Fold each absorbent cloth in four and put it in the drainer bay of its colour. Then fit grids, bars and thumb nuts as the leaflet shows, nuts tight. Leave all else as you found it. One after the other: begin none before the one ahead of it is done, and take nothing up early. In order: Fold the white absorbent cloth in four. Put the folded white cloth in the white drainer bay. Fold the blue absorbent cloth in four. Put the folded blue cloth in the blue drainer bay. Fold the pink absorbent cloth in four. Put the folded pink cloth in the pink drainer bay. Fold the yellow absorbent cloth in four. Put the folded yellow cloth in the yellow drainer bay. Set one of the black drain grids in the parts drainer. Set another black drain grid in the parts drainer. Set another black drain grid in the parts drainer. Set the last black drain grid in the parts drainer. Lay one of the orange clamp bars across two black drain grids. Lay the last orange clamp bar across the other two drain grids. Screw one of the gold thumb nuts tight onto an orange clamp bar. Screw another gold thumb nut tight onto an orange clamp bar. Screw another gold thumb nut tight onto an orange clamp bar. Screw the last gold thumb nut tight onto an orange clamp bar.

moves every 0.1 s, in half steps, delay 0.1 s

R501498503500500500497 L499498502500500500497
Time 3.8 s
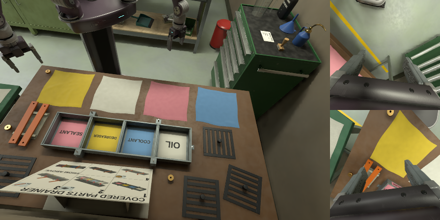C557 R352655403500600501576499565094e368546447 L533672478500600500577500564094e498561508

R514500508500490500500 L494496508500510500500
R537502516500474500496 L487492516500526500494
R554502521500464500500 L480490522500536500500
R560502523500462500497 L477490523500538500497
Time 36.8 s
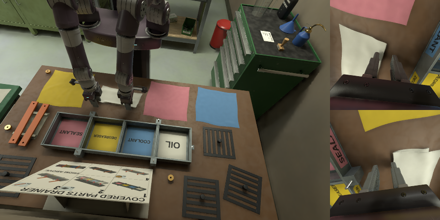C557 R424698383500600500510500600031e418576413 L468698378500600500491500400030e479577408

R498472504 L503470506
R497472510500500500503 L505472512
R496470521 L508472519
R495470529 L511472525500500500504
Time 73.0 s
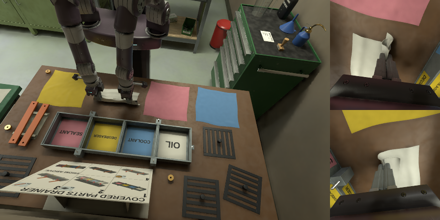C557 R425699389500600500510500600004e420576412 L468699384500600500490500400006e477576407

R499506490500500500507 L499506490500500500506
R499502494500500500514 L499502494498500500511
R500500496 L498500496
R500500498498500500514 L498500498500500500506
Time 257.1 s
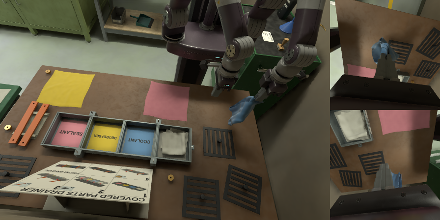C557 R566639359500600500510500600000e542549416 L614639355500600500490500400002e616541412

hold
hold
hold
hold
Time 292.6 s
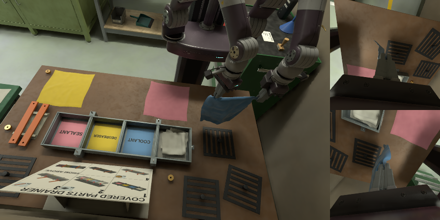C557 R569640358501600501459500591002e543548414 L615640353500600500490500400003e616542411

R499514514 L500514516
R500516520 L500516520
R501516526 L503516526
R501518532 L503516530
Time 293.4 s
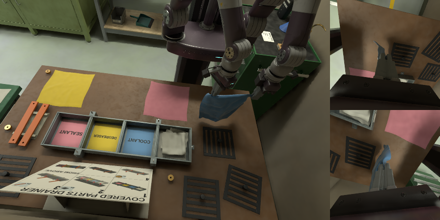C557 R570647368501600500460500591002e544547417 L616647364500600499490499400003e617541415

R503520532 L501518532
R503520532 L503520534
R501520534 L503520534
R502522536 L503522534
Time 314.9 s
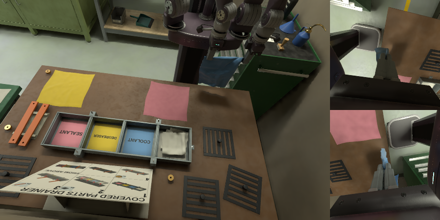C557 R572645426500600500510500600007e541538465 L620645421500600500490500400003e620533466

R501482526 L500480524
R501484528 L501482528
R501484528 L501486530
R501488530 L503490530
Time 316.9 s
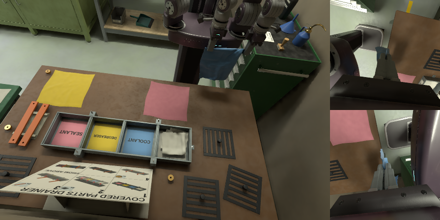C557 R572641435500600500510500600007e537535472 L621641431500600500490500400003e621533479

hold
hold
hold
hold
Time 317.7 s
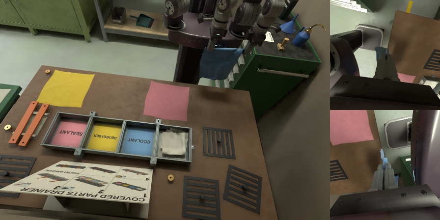C557 R572641435500600500510500600007e537535472 L621641431500600500490500400003e621533479

hold
hold
B495500500
B484500501
B474500501
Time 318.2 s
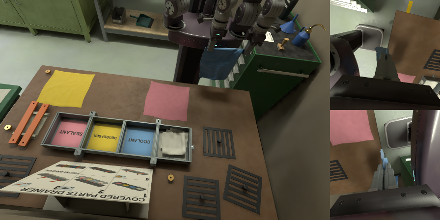C557 R572641436500600500510500600007e537535474 L621641431500600500490500400003e621533482

B475500501
B486500500
L498500496
hold
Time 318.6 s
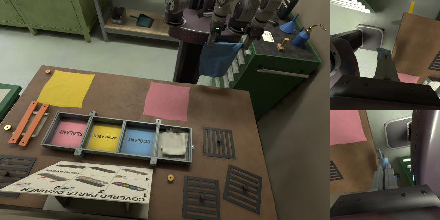C557 R574640447500600499510501600007e538535481 L622640443500600499491499400003e622533489

hold
hold
hold
hold
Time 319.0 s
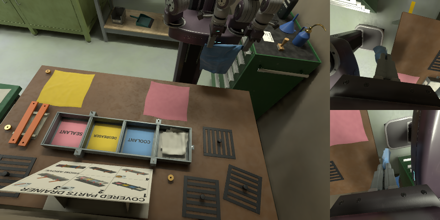C557 R573641444500600500510500600007e538535481 L622641439500600500491500400003e621533488

hold
hold
hold
hold
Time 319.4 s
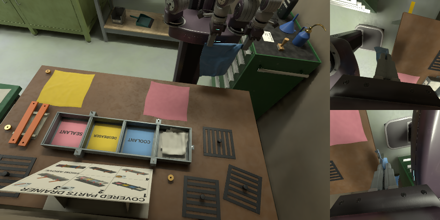C557 R573641445500600500510500600007e538535481 L622641440500600500491500400003e621533489

hold
hold
hold
hold
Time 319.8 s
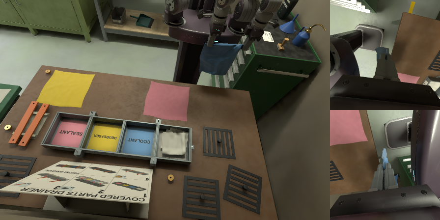C557 R573641445500600500510500600007e538535481 L622641440500600500491500400003e621533489

hold
hold
hold
hold
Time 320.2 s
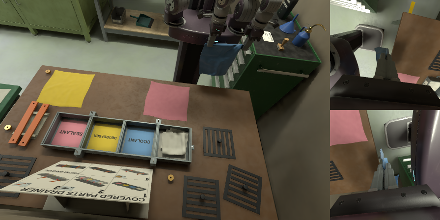C557 R573641445500600500510500600007e538535481 L622641440500600500491500400003e621533489

hold
R498518500 L500518500
R498538500 L500538500
R498548498 L502548498
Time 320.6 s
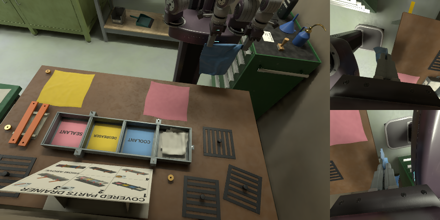C557 R573643445500600500510500600007e540536479 L622643440500600500491500400003e622533484

R498548498 L502546498
R498546498 L500544498
R498546500 L500546500
R498546500 L500546500
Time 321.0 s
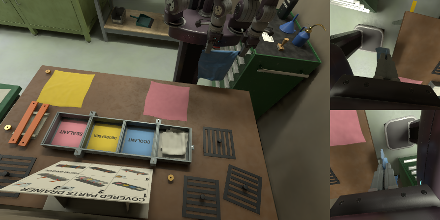C557 R573653444500600500510500600007e546540473 L622653440500600501491501400003e622535472

R498546500 L500544498
R498548498 L500546498
R498548498 L498548498
R500548496 L498548496
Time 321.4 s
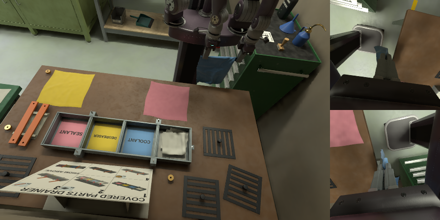C557 R573664444500600500510500600007e551545466 L623664440500600501491501400003e622540459

R500550496 L497548494
R497550494 L500548496
R497546494 L500546496
R499542494 L497542494
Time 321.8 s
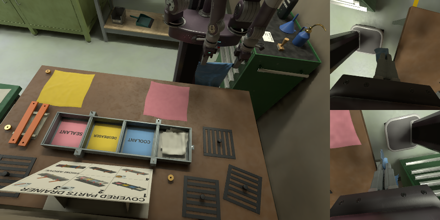C557 R573674443500600500510500600007e557552459 L623674438500600501490501400003e622549446

R497540494 L497538492
R497536490 L497534488
R497534486 L499532486
R496530482 L498530482
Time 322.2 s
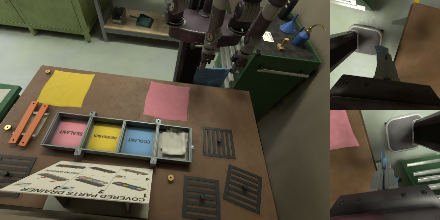C557 R573683441500600500510500600007e561559454 L622683436500600500491500400003e622556438

R498528480 L496528478
R496528476 L496526476
R495526474 L495524474
R495524470 L495524470
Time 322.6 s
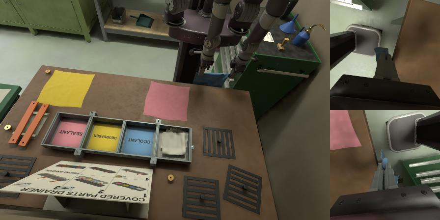C557 R572689436500600500510500600007e562564448 L622689431500600501491501400003e621562432

R495520470 L495520470
R495516470 L495516468
R495514468 L495512468
R495512468e497510488 L495510468e498512476
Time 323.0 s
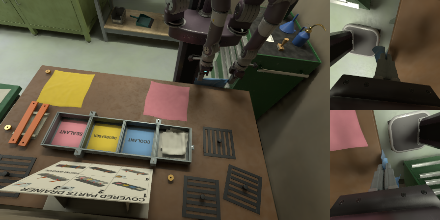C557 R571694429500600500510500600007e561569443 L621694424500600501491501400003e620566428

R495508468e490514483 L497510468e497512472
R495508466e492514479 L497508466
R494508464 L494508464
R494508462 L494506462
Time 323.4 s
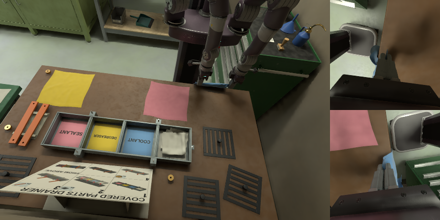C557 R571696422500600501510499600007e559572439 L621696417500600500491500400003e620569423

R494506462 L494506462
R494504460 L494504460
R494504458 L494504458
R494504456 L494502456
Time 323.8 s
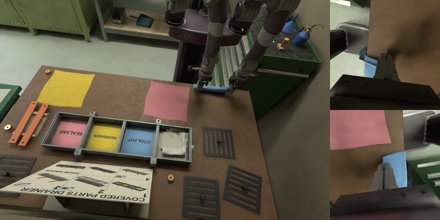C557 R570698413500600500510500600007e558575435 L620698409500600501491501400003e619571421

R494502456 L494502456
R494500456 L494500456
R494498458 L496500460
R495498474 L497498474
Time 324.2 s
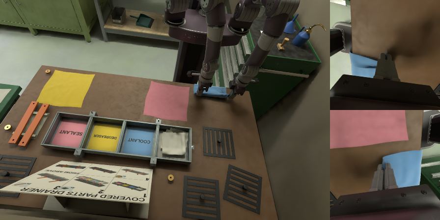C557 R569699404500600501510499600007e555578431 L619699399500600500491500400003e619574418

R497498492
hold
hold
L498498502
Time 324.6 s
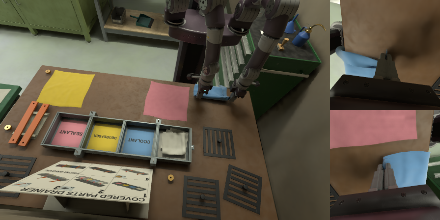C557 R569699402500600500510500600007e555578430 L618699397500600500491500400003e619574418

hold
hold
hold
hold
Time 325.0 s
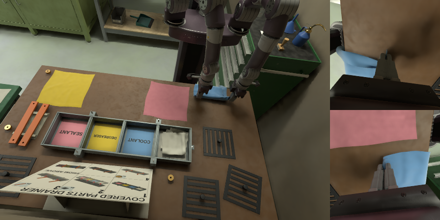C557 R569699401500600500510500600007e555578430 L618699397500600500491500400003e619574418

hold
hold
hold
hold
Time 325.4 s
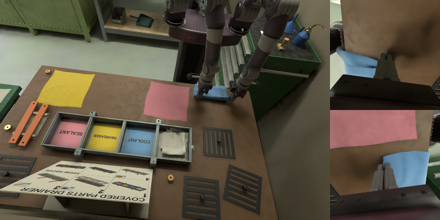C557 R569699402500600500510500600007e555578430 L618699397500600500491500400003e619574418

hold
hold
R498500482 L498498482
R496500464 L496500464
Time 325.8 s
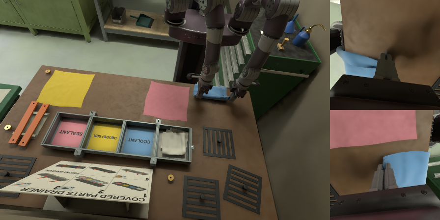C557 R569699401500600500510500600007e555579430 L618699396500600500491500400003e619574418

R494500456 L496500456
R494500458 L496500458
R494500460 L494500460
R494500462 L494500464
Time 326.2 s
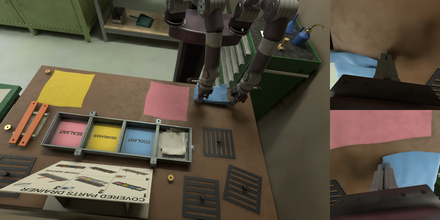C557 R568699392500600501510499600007e553583426 L618699387500600501491501400003e618577415

R496500464 L496498464
R496500464 L496500464
R494500464 L496500464
R495500466 L494500464
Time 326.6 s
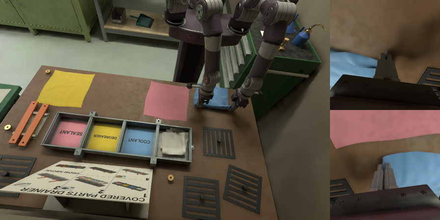C557 R567700384500600501510499600007e552587423 L617700379500600501491501400003e618581413

R495502468 L495502466
R495502468 L497500468
R495500468 L497500470
R495500470 L497500470
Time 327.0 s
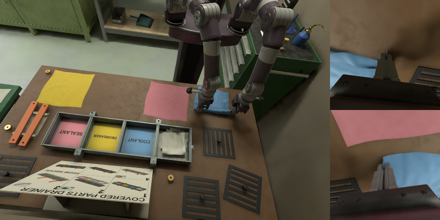C557 R567700377500600501510499600007e551591421 L617700372500600500491500400003e618584410

R495502472 L495502472
R496502476 L495502474
R497500486 L497500486
hold
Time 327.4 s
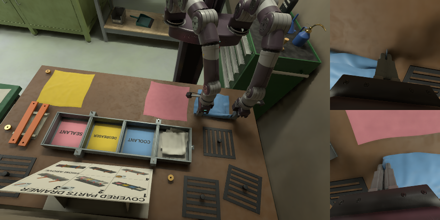C557 R566701371500600501510499600007e550595419 L616701366500600501491501400003e617588409

R498498502
L500498502
hold
R498500500500500500504 L498498500500500500515
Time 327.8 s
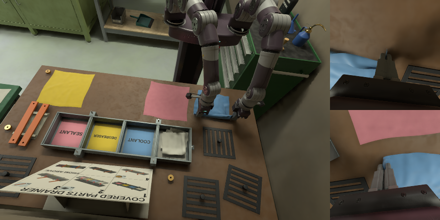C557 R566701371500600500510500600007e550595419 L616701366500600500491500400003e618588409

R500500500 L498500500500500500508
R500500500500500500511 L498500500500500500504
R500500500 L500500500
R498502498
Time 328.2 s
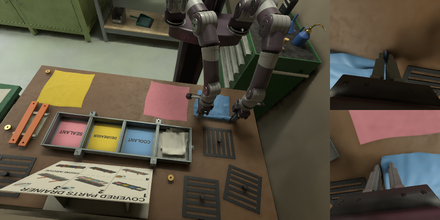C557 R566702370500600501510499600022e550596419 L616702365500600500491500400022e617588409

R498500496 L500500496
R497500490 L497498490
R496500484 L498498484
R496498478500500500505 L498498478
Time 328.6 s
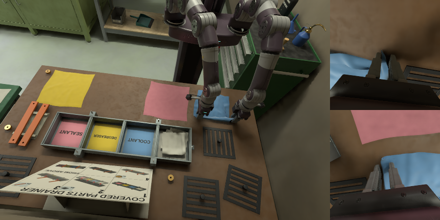C557 R566702368500600501510499600022e550599418 L616702363500600500491500400022e617590408

R496498476 L500498476500500500505
R496498476498500500497 L498498480
R496498482 L498498484
R497496490 L499494488
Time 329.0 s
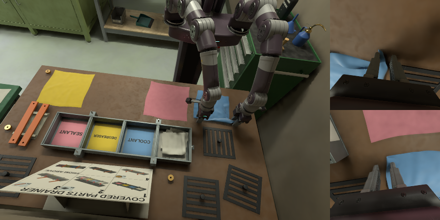C557 R565702363500600501510499600024e549603416 L616702358500600501491501400027e618593407

R498486498 L500486496
R500476502500500500504 L500476502
R500462504 L499466506
R499458506500500500504 L499460508498500500503
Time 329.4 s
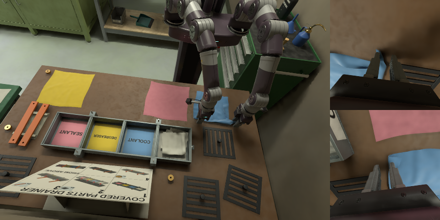C557 R565699362500600500510500600028e549600417 L616699357500600500491500400027e618590407

R499458510 L499460512
R500464516500500500505 L501464514
R498464522 L504466520502500500503
R499468530500500500505 L507468527502500500505
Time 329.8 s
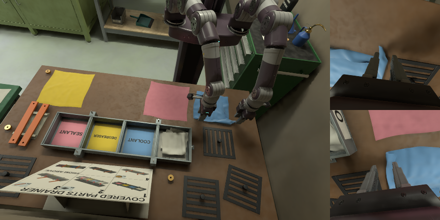C557 R565691364500600500510500600038e549591419 L616691359500600500491500400033e618583410

R498468538 L508468535
R498468544502500500504 L508470541
R497470549 L511470547
R497474549 L511472547
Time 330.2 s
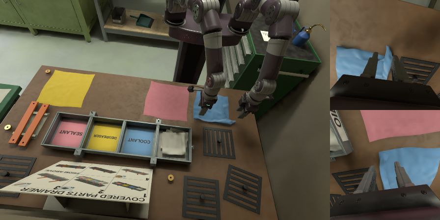C557 R565685371500600500510500600047e549580423 L618685366500600500491500400035e619574415

R497484534 L507482531
R499492514 L501492514500500500505
hold
hold
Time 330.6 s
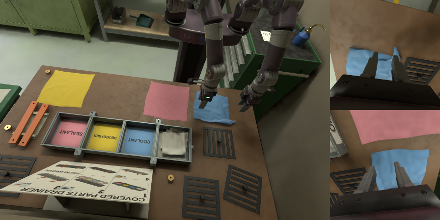C557 R565682377500600500510500600047e548577425 L619682372500600500491500400040e620570417

L498498502502500500497
hold
hold
hold
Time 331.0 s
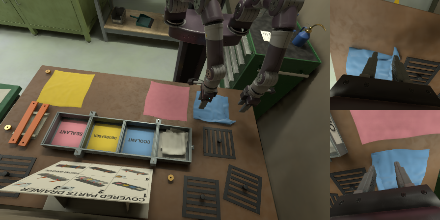C557 R565682377500600501510499600047e549577425 L619682371500600501491500400037e620570417

hold
R508512521500500500505 L476512521500500500511
R516524541500500500510 L454526539500500500521
R519530548 L447530548
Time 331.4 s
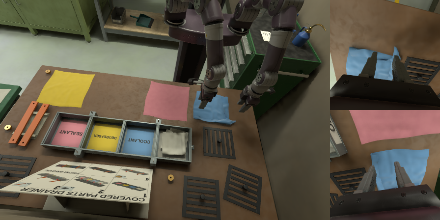C557 R566684379500600501510499600057e550577426 L616684374500600501491501400058e617571417

R517528545498500500504 L450528545498500500511
R514528539 L456526539
R513528533500500498505 L459528534500500500511
R511528527 L467528528
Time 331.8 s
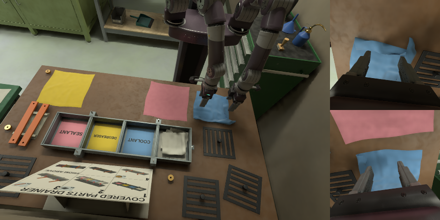C557 R569690388500600500510500600066e553578428 L606690382500600500491500400080e610572418

R508526521 L474526523
R506524516 L482524518
R503526514 L486524516
R503526512 L487524511
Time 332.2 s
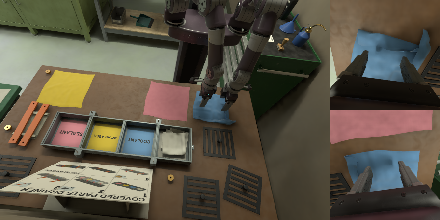C557 R571696392500600500510500600066e555581428 L601696386500600500491500400080e607576417

R503524508500500500500 L489524511
R501520506 L493520509
R500516504 L495518507
R500514504 L496514504
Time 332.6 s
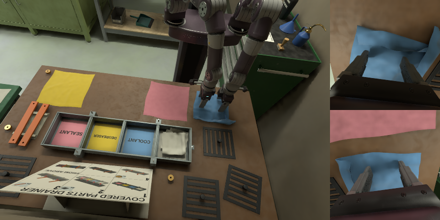C557 R571701393500600501510499600066e556584427 L599701388500600500491500400080e605579416

R498512502 L498510502
R498508502 L500506502
R500506502 L500504502
L498502502
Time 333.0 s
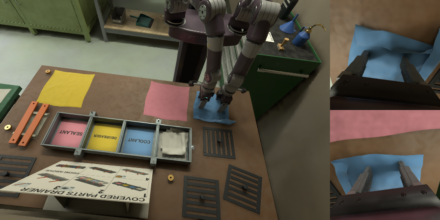C557 R571704393500600500510500600066e556586426 L599704388500600500491500400080e605581415

hold
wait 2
R498502502 L500500502
hold
R498504502 L508500501
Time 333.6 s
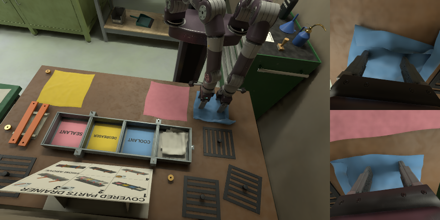C557 R571704393500600501510499600066e556586426 L599704388500600500491500400080e605581415

L516500500
L520500500
L522500500
L522500500
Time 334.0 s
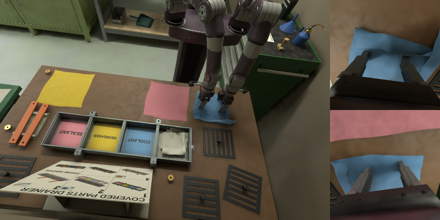C557 R571704393500600501510499600066e556586426 L602704388500600500491500400080e608581415

L522500502
L522500500
L522500500
L522500500
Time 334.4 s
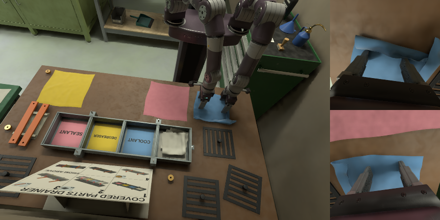C557 R571704393500600501510499600066e556586426 L607704388500600500490500400080e611581414

L522500500
L522500500
L522500500
L520500500
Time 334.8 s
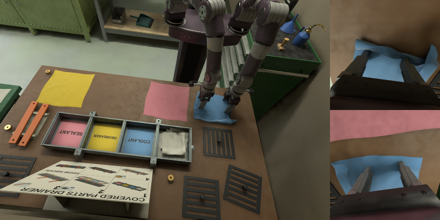C557 R571704393500600501510499600066e556586426 L611704388500600500491500400080e614581414

L520500500
L522500500
L522500500
L522500498
